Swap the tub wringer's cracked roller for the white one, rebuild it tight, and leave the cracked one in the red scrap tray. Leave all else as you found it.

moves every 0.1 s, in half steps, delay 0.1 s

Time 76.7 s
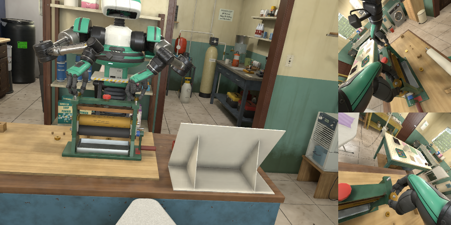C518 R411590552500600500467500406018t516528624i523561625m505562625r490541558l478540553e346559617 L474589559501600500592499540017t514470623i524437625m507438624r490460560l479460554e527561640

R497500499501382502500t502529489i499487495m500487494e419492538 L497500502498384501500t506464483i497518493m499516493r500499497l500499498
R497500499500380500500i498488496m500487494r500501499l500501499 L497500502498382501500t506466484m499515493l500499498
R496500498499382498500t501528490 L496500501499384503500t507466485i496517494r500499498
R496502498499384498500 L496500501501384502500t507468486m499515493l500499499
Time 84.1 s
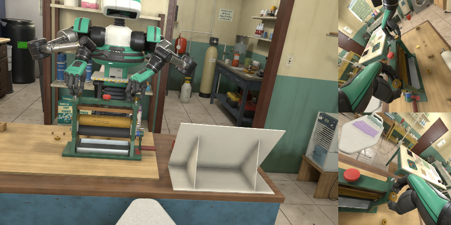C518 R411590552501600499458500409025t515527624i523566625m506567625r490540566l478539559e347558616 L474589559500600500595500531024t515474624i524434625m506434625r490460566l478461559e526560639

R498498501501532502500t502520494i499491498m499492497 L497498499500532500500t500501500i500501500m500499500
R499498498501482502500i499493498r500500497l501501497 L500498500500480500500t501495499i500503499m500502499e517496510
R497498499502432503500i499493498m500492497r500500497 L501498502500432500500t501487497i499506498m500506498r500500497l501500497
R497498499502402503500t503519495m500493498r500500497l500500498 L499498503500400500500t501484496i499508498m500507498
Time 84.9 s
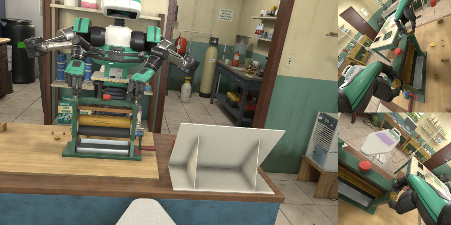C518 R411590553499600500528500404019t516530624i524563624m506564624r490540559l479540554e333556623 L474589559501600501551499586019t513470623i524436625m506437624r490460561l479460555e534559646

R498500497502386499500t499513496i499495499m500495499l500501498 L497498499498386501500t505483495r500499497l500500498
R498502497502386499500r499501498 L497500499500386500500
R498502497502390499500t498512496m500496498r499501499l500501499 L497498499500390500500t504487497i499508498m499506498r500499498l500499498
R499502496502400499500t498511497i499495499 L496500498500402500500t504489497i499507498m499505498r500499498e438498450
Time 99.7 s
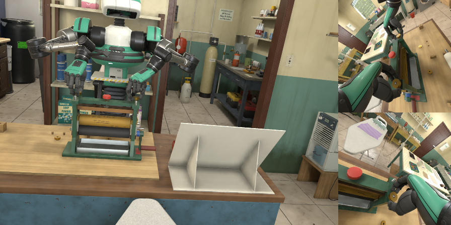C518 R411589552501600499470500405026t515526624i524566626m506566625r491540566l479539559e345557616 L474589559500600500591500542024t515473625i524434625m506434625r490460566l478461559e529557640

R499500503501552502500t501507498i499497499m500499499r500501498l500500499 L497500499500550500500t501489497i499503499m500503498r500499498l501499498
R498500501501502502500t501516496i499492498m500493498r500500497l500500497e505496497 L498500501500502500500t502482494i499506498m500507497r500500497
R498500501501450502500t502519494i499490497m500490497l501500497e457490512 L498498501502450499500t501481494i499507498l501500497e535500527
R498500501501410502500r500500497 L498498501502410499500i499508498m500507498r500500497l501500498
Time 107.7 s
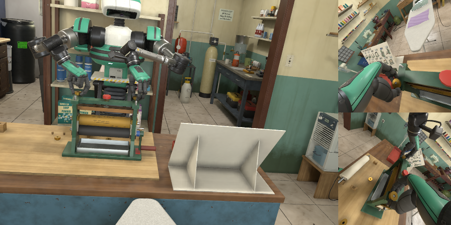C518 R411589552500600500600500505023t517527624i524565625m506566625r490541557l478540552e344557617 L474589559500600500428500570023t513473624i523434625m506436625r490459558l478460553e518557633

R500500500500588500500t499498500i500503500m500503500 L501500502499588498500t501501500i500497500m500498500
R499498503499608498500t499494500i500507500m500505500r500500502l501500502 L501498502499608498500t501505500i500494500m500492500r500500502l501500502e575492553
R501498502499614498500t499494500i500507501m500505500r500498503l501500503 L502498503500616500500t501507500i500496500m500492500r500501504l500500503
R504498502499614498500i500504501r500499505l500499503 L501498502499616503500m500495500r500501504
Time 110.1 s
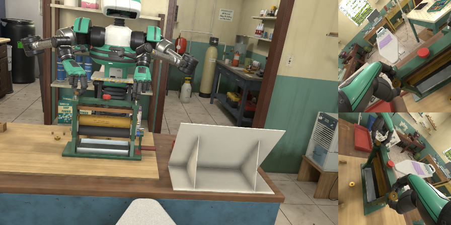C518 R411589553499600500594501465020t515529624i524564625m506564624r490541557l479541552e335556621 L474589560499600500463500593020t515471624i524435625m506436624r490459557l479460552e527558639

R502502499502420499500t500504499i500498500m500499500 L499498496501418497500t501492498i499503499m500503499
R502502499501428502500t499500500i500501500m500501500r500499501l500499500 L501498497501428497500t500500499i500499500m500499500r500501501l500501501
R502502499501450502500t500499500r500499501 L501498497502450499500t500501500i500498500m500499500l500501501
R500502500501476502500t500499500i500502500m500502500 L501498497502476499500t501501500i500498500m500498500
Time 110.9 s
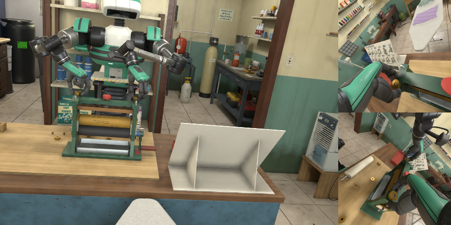C518 R411589552500600500599500515029t515525624i524569626m507569625r490540558l478540552e346555615 L474589559500600500422500563029t515475624i523431625m506432625r490460558l478461553e516558631

Rr500500504
R500500500500518500500 L500500500500518500500i500499501m500498501r500500502l501500502
R500500500500544500500m500501500r500500502l500500502e457502522 L500498500500542500500r500500502
R498500501499576498500r500500502 L501498502500574500500r500500502l500500502
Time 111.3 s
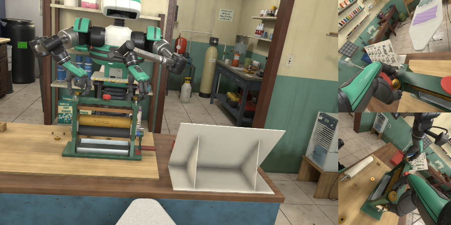C518 R411589552499600500600501502037t515521624i524573626m507573625r490541563l479539557e343556617 L474589559500600500431500572037t515479624i523427625m506427625r490460562l479461556e519558633

R499496503499600498500r500500502l500500502 L502498503500600500500r500500502l500500502e575492551
R501498504499612498500r500500502 L501500504500614500500r500500502
R502498503499614498500r500500502l500500502 L502498503498616501500l500500502
R503498501498612497500e486510512 L501500502499614503500r500499502
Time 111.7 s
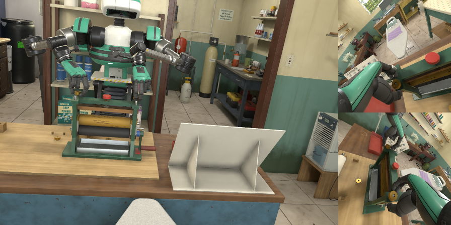C518 R411589553499600501582501443037t515521624i524573626m507573625r490541565l478539559e332555623 L473589559501600501486499599037t515480624i523427626m506427626r490460565l479461558e532557643

R502498499498612497500 L502498499499614503500
R502498499499614498500t500505500i500494500m500495500 L501498497499614503500t500496501i500505500m500506500
R501498497500616500500 L501498497498614501500
R502498499500610500500t500505500i500494500m500495500 L501500497499608503500t500495500i500506500m500506500
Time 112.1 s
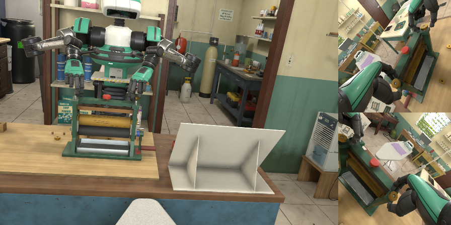C518 R411589553501600500509500400029t515524624i524568626m507569625r490541566l478539560e336557621 L474589559501600500567499574031t515477625i523431626m506431626r490460566l478461560e534557645

R500498500500598500500t500504500i500496500m500495500 L502500499499596503500t500494500i500505500m500504500
R500500500501584502500t499500500i500499500m500499500 L500500500499584503500t500494499i500503499m500503499r500500499
R500500500501574502500t500506499i499496499m500497499r500500499l501500499e564494474 L498498501500574500500t501488497i500506498m500505498r500500497l501500498
R499500503501546502500t501511497i499494498m500495498r500500497l501500497 L498498501500546500500t501487496i499508498m500506497
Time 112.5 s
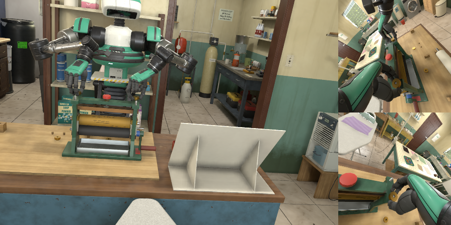C518 R411589552501600500456500410024t515526624i524565626m507566625r490541566l478539560e349558615 L474589559500600500596500528022t515472624i524434625m506435625r490459566l478461560e526557638

R499500503501498502500t502518495i499491498m499491497 L498498501500496500500t501482494i499510497m500508497r500500497l501500497
R498498501501446502500t503519494i499491497m499490496r500500497l501500497 L498498501500444500500r500500497e540500531
R497498502501408502500r500500497l501500497 L499496503499408498500t501482494i498510497m500508497l501500498
R497496502501390502500r500500497 L498496501500390500500r499500497l500500498
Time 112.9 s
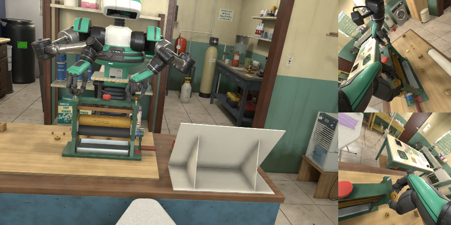C518 R411589552500600500474501403018t517530624i524562625m506564625r490540562l479539556e343557617 L474589559501600500588499547019t514470624i524435625m506436625r491460561l479461556e531557641

R498496501501384502500t499518495i499492498m500491497r500500497l500500498 L498494501498384501500l500500498
R497496499500384500500r500500497l500500498 L498494501498386501500t503482494r500500497l500500498
R497496499500386500500 L498494501498386501500
R497496499499386498500t497516495m500492497r500501498l500501498 L499494498500386500500t504482494r500499498l500499498
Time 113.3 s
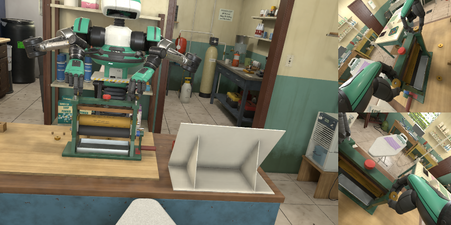C518 R411589553499600501550501413018t517530624i524562625m506564625r491540558l479539553e332557623 L474589559500600500530500595019t514470624i524435625m506436625r490460558l479461553e535556646

R496496498500386500500t497513496i499493498m500493497 L499494498500386500500
R498496497501388497500t497511497i499495499m500494498l500501499 L499494498500388500500
R499498498502398499500t496510497r499501499l500501499 L499494498499398498500r500499499l500499499e438494448
R499498498501412497500t497507498i499497499m500496499l500501500 L499494498501412497500t502487496i499507498m500505498
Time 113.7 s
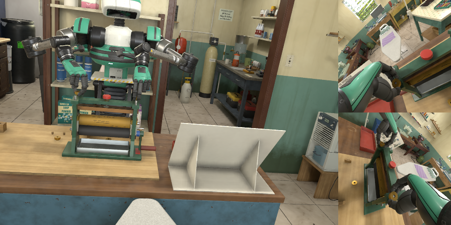C518 R411589553499600501596501471019t517529624i524562625m506564625r490541557l479540551e337558620 L474589559499600500457500590019t515470624i524435625m506437625r490459557l478459552e527556638

R501498497500422500500t499502499i500499499m500499499r501500500l500500501 L501494497501424497500t501496499i500502499m500502499
R501498497500440500500t501500500i500501500m500501500r501499501l500499501 L501494497502440499500t500501500i500499500m500499500r500501501l500501501
R501498497500488500500t500499500i500501500m500501500e510492493 L499494498502488499500i500498500m500498500
R500498500500540500500t499499500i500502500m500502500 L500496500502538499500t501501500i500497500m500498500
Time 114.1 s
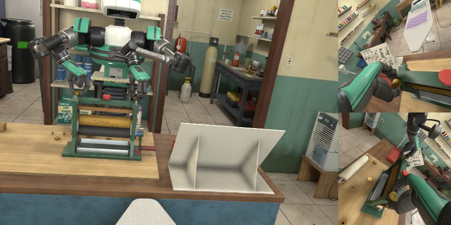C518 R411588552500600500600500509022t518528624i524564625m506565625r491541557l478540552e344556616 L474588559499600499426500567023t514473624i524435625m506436625r490459557l478459552e518556632

R498500501500582500500t499498500i500502500m500503500 L501500502502582499500t501501500i500497500m500498500
R499500503499604498500t499494500i500507500m500506500r499500501l501500501 L502500503500606500500t501505500i500494500m500494500r500500502l501500501e575496553
R501500502499614498500t499494500i499509500m500506500r499499502l501499502 L502502503500616500500t500507499m500493500l501501503
R504500502498614497500t499496500i499506500r499501504l500499505 L502502503500616500500t500505500r500499504l501502503
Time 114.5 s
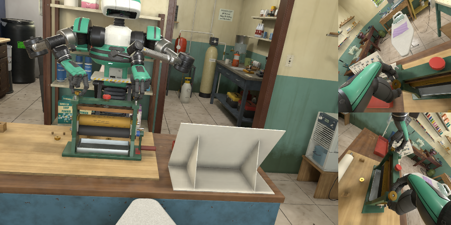C518 R410589552499600500583501445034t516522624i524572626m506571625r490540559l479540553e333557623 L474588559500600500484500599034t515478624i524428625m506429625r490460559l479460554e531555641

R503500501498614497500t499498500r500500504 L500502500500616500500t500502500r500500504l500501504
R502500499501614497500t499504500i500497500m500498500r500500506l500500505e514490488 L502502499499614503500t500497500i500501500m500502500r500500506l500500505
R502500499501614497500t499505500i500495500m500495500 L502502499499614503500t500494500i500504500m500504500
R502498499500614500500t499505500i500494500m500495500 L502500499499614503500i500506500m500505500
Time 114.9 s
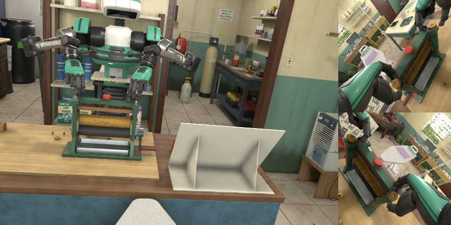C518 R411589552501600501521500402031t515524624i524571626m506570625r490540565l478539559e334556622 L474589559501600501558499582033t515477624i524429625m506429625r490459565l479461559e535556646

R500500500500604500500t500505500i500494500m500495500 L501500497499606503500i500504500m500504500
R500500500501592502500t500504500i500494500m500495500 L501500497499592503500t500497500i500504500m500504500
R500500500501580502500t500502500i500499500m500499500 L499500498500578500500t500497500i500504500m500504500
R500498500501570502500t501507498i500498499m500498499r500500499l500500499 L498498501500568500500t500497500
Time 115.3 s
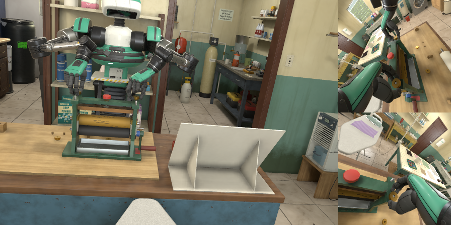C518 R411589552501600500457500409023t514527625i524565626m506565625r490540566l478539560e347557615 L474589559500600500596500530023t515473624i524434625m506435625r490459566l479461560e528557639

R500500500501528502500t502515496i499494498m500495498r500500497l501500497e527494489 L498498501500526500500t500499500i499500500m501500500e483490485
R500500500501476502500t503520494i499492498m500492497 L500500500500476500500t501491498i499503499m500503499r500500498l500500498
R500498500501428502500i499493498r500500497l501501497 L501498502500428500500t501484495i499507498m500506497r500500497l501500497
R498498501502398503500t504521493i499491497m500492497r500500497l501501497 L499498503500398500500t502482494i499509497m499508497
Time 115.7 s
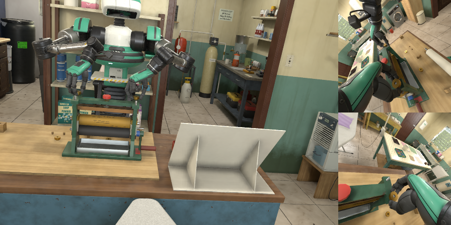C518 R411589552501600500456500410019t513529624i523563625m506563624r490540563l479539557e345556616 L474589559500600500596500528021t515471624i524435625m506436625r490459565l479461559e529556640

R500496500501386502500t503520494 L498496501500386500500t502482495i499510497m500509497r499500497l501499497
R500496500501384502500r500500497l500500498 L498496501500386500500t503483495r499500497e529500529
R500496500500384500500l500500498e450492529 L498494501498386501500r500500497l500500498
R500496500500384500500t502519494m499493497r500501497l500500498 L498494501498386501500r500500497l500500498
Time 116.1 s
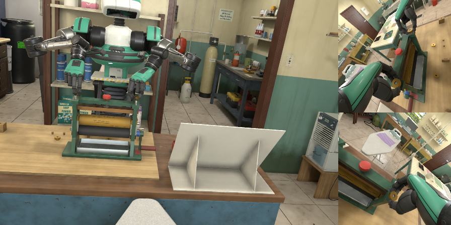C518 R411589553499600500530501405019t514529624i524563625m506563624r490540560l479540554e333556623 L474589559501600501550499587019t514470624i524436625m507437625r490459561l479460555e535556646

R499494498502386499500t502518495i499492498l500501498 L497494499498386501500
R499496498502386499500t502517495m500494498 L497496499500386500500r500499497l500499498
R499498498502392499500r499501499 L499496498500392500500e444494449
R502498499502404499500l500501499 L499496498501402497500
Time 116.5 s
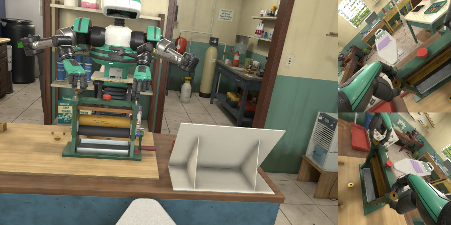C518 R411588553499600500592501462019t514530624i524564625m506564625r490541557l479541552e335556621 L474588559499600500466499594019t515470624i524436625m507437625r490459558l478460553e528556639

R502496499502416499500t502515496i498492498r500501499 L499496498501416497500r500499499l500499498
R501496502500426500500t501514496i498493498r500501499 L499496498501426497500
R501496502500446500500t502518494i498491497m499492497r500501499 L499494498499446498500
R501494502503472501500t502519494i499490497 L499492498500470500500t503482494r499499499
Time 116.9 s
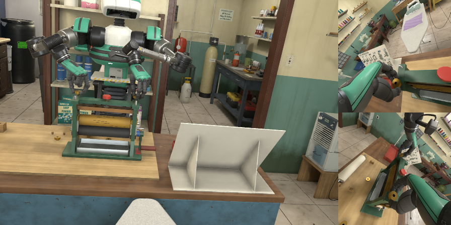C518 R411588552500600499600500508019t514529624i524564625m506564625r490542556l478542551e345555616 L474588559500600500427500568019t515471624i524436625m507437625r490458557l478459551e517556632

R500492500 L499490498
R500490500 L499488498
R500488500500500500500 L499486498
R500486500 L499484498
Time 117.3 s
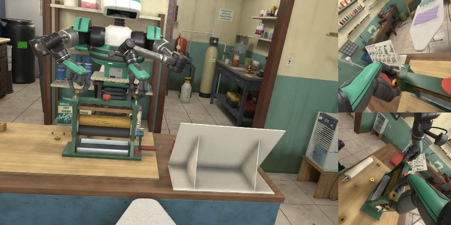C518 R411586552500600500599500515019t514530624i524564625m506563625r490543556l478542551e347554615 L474586559499600500422500563019t515471624i524436625m507437625r489457556l478459551e516555631

R500488500 L499486498
hold
hold
hold
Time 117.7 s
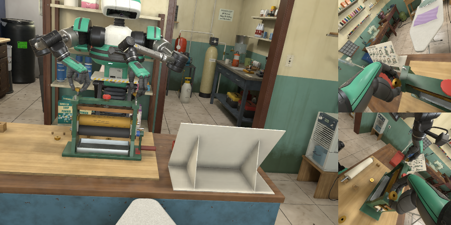C518 R411585552500600500599500515019t514530624i524564625m506563625r490543556l478542551e347554615 L473584559499600500422500563019t516470624i524436625m507437625r489457556l478459551e516555631

hold
L501498502
L502498503
hold
R501498502
hold
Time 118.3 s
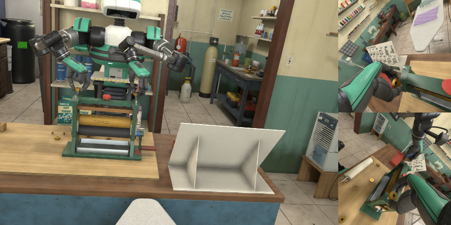C518 R411585552500600500599500515019t514530624i524564625m506563625r490543556l478542551e347554615 L474584559500600500422500563019t516470624i524436625m507437625r489457556l478459551e516555631

hold
hold
R495482503500502500500t501516495i498491497m500493497 L497482502500502500500e501486497
R487468506500508500500t500515496m500494498 L491468508499506498500t502484495m499507497e505470497
R477470513500520500500t500514496i498492498 L477470523499516498500e513468501
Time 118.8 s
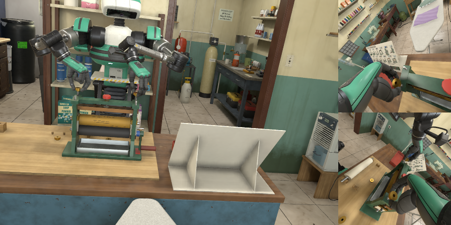C518 R410583553500600500599500514019t514529624i524564625m506563625r490543556l478542551e345553615 L474582560500600500423500563019t516470624i524436625m507437625r489457556l478459551e517552631

R466488518500532500500i499493498 L461486536500528500500e516484506
R460498522500540500500t502513497m500494498 L451496545502534499500i498509498m500506498e516500509
R457498522499540498500t502512497m500495498 L448498547500536500500t502485496e513506508
R457500522499540498500i499494498 L448500547500536500500e509504506
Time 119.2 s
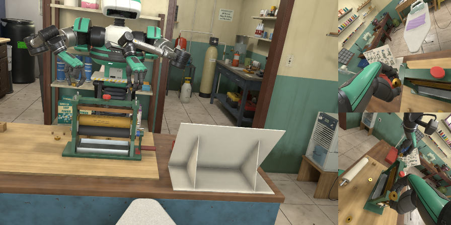C518 R403580557500600500599500488019t513529624i524563625m506564625r490543556l478542551e333554622 L464580568500600499438501579019t516470624i524435625m506437625r489457556l478459551e519551632

R458500524500540500500t502511497 L451502545501536502500
R458502524502540499500m500496498 L451504542503536501500
R460502522502538499500e446490549 L452508540503536501500t500486496i499509497
R460506520500538500500t501512497m500495498 L450520534500532500500m500505498
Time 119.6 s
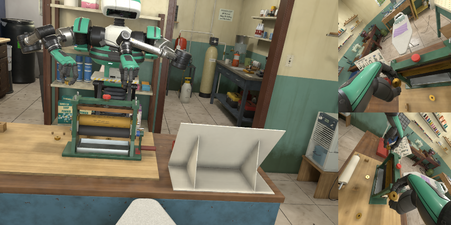C518 R394581561500600500592500462020t513529624i524564625m506564625r490543556l478542551e321553631 L455581576500600500460500591019t516470624i524435625m506437625r489457556l478459551e520552633

R462510519500538500500t501514496i499493498m500494498 L453536527500524500500t500487496i499508497
R462522519500536500500t502515496i499492498 L453562517500514500500t501486496
R458536516500530500500 L457580505
R456562513500518500500 L459592496
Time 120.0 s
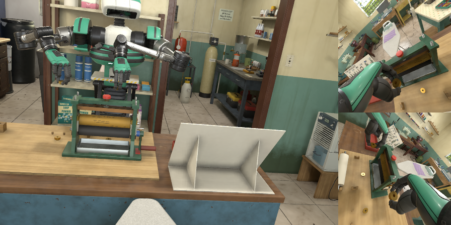C518 R388584564500600500581500442019t513529624i524564625m506564625r490543556l478542551e313552640 L446589580501600500470500596019t515471624i524436625m506437625r489457556l478459551e517557632

R455588509 L463594491e473536496
R460604505t502513497i498493498 L464596493e472534497
R463608503 L466596492e470536499
R465608505t502512497m500495498 L466596492e465548505
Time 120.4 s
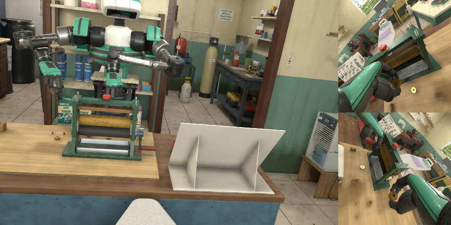C518 R379601566500600500578500438019t513529624i524564625m506564625r490543556l478542551e310554647 L439609578501600500470500596019t515471624i524436625m506437625r489457556l478459551e511564631

R465610505t501511497i499494498 L466594492499500503500
R466606504t501510497m500496498 L465592495
R466606504 L468588492
R471598503 L474582493
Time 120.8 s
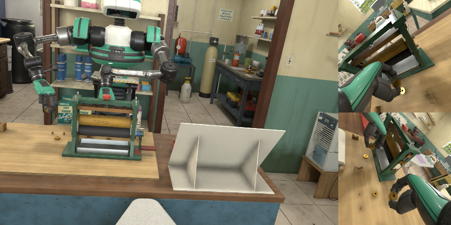C518 R372623566500600501578500438020t513529624i523564625m506564625r490543556l478542551e310559650 L432627577500600501471499596019t515471624i524436625m506437625r489457556l478459551e503574633

R477592501t502515496i499493498m500494498 L482574495
R486580500t502516496i499492498m500493498 L489566498e479522505
R491572501t502517495i499491497e512522492 L494558499e483516504
R495560503 L499548498
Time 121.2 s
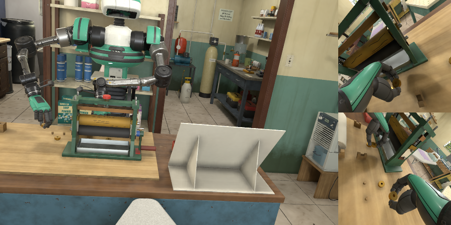C518 R368643567500600501578500438019t514529624i524564625m507564625r490543556l478542551e312564649 L428644576500600500471500596019t515471624i524436625m506437625r489457556l478459551e498579634

R498546501t501515495 L500538500
R501536502t502514496i499492498 L501532502
R500526500t501511497i499494498m500495498 L501524502t501489497i499506498m500504498
R500518500t501504499i500498499m500498499 L500514500t500496499i500502499m500502499
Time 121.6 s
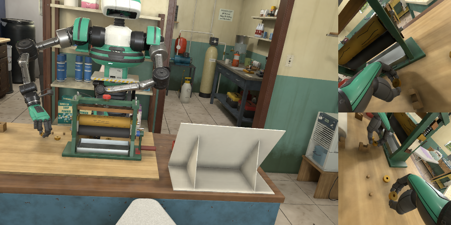C518 R368651567500600500578500438019t513529624i524564625m507564625r490543556l478542551e314567648 L428651576500600500471500596019t515471624i524435625m507437625r489457556l478459551e496581635

R498510501t500499500i500501500m500501500 L500508500t500501500i500499500m500499500
R501504502t500499500i500501500m500501500 L500504500t500501500i500499500m500499500
R501502502t500499500i500502500m500502500 Lt500502500i500498500m500498500
Rt500498500i500502500m500502500 Lt500502500i500498500m500498500
